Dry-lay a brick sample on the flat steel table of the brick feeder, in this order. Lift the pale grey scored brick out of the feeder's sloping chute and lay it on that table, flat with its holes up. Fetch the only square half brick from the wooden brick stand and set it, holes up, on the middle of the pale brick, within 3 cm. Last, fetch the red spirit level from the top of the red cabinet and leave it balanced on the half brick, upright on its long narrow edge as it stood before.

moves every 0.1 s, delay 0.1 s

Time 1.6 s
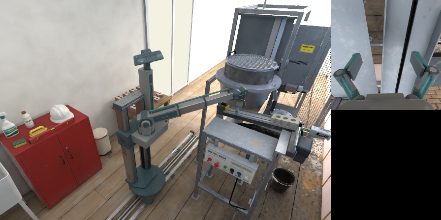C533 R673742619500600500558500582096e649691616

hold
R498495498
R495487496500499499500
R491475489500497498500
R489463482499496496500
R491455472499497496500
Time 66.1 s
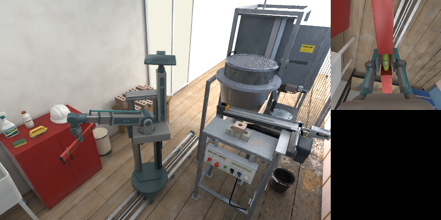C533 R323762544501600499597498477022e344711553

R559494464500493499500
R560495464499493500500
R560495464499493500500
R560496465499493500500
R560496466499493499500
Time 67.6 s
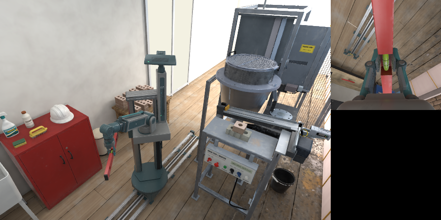C533 R403757501502600498600499508022e413709523

R566490477498493499500
R566488479498493498500
R567487481498494498500
R567486483498494498500
R567484485498494499500
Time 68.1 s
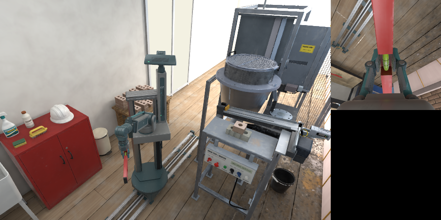C533 R431753492503600496598498518022e435706517

R567482487498494499500
R567481489498494499500
R567481491498494498500
R568480493498494498500
R568479496498494498500
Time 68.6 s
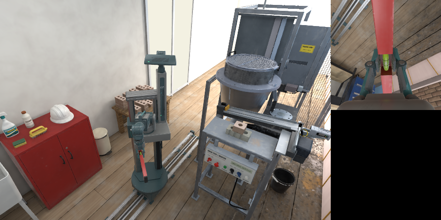C533 R460746487503600494596498526022e457700513

R568479498499494499500
R567479500499494499500
R567479501499494499500
R567479503498495498500
R568478505498495498500
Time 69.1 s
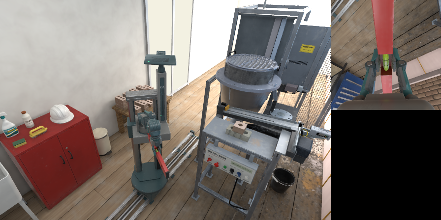C533 R489738487505600492594498535022e480693513

R568479508499494499500
R568479509499494499500
R567480511499494500500
R567481512499494499500
R567481514500494499500
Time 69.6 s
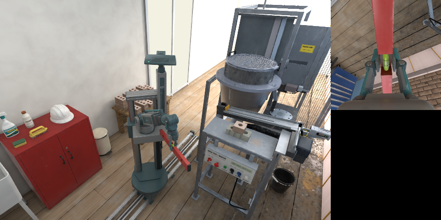C533 R518730491506599490591499542022e504686515

R567482515500494499500
R567483517500494500500
R567484518500494500500
R566485520500494500500
R566486521500494500500
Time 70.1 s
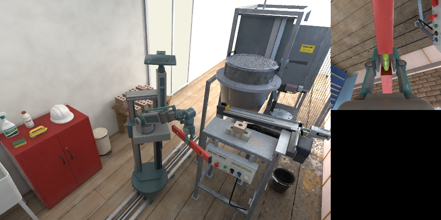C533 R546723498507599490587499550022e528679520

R565487523500494500500
R565488524500494500500
R565489526501494501500
R565491527501494501500
R564492528501494501500
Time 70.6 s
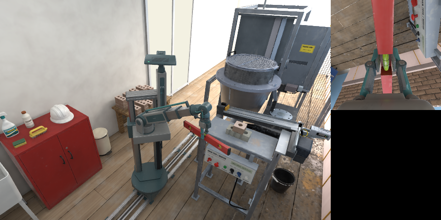C533 R574718509506599491582500557022e553674527

R563493529501494500500
R562494531501494501500
R562496532501493501500
R561497534501493501500
R561498535501493501500
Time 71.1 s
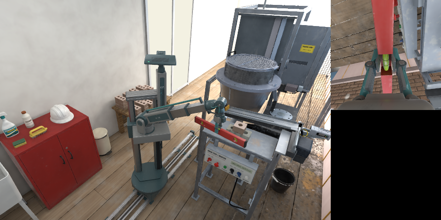C533 R602716522505600492576501564022e579670536

R559499536502494501500
R559501537502494501500
R558503538502493501500
R557504539502493501500
R556506540502493502500
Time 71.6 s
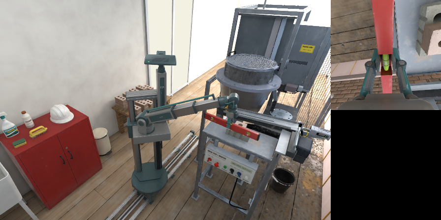C533 R627716538503600495570501572022e604670548

R555508541502494502500
R553510541502494501500
R549511540502494501500
R542512535502495501500
R533513529502496501500
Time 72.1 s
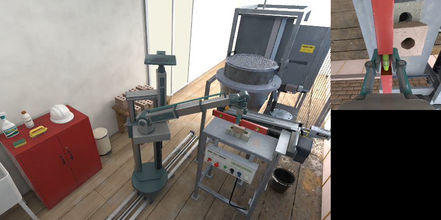C533 R651720556501600498563501578022e627673562

R522516520502497501500
R512516512
R505512505
R501506502
hold
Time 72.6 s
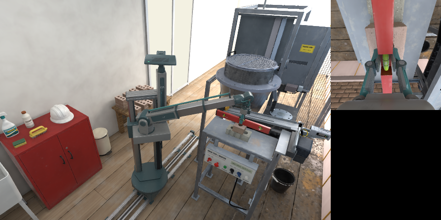C533 R660727564500600500559500581022e637678568

hold
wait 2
R500500500
R500501500
R500503500500500499500
R499505500
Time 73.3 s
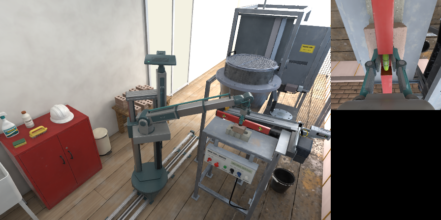C533 R660728564500600500559500581022e637680568

R499505500
R500506500
R500505500
R500506500
R500498500
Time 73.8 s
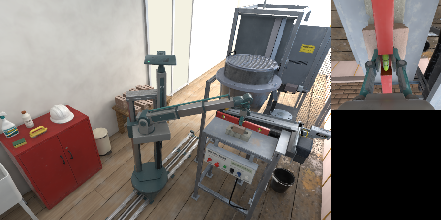C533 R660731564500600500559500581022e637682568

hold
hold
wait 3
R500500500500500500530
hold
hold
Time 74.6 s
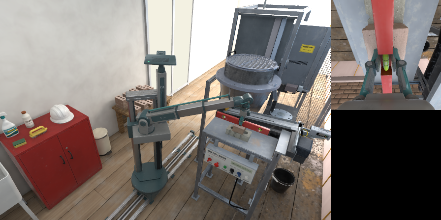C533 R660731564500600500559500581022e637682568

hold
hold
hold
hold
hold
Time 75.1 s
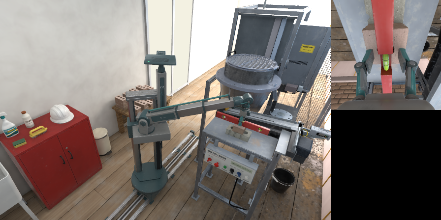C533 R660731564500600500559500581052e637682568

R500498500
R500491501
R500482501
R500471500
R498463500
R492455501500500498500
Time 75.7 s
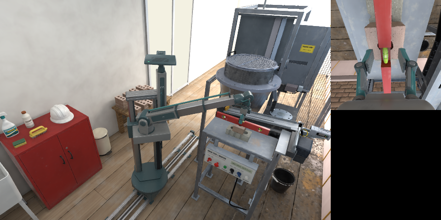C533 R660724564501600500559500581052e637677568

R484451503499500495500
R469452506498500491500
R457457508498500489500
R449466509498500489500
R448475509499500491500
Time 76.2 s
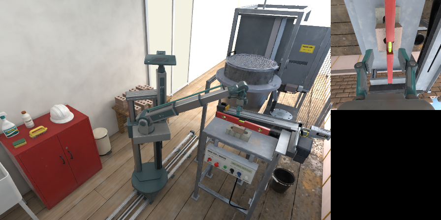C533 R649704566511599498559495581052e624660571

R456484508499500493500
R467490506499500495500
R482495504
hold
R499500500
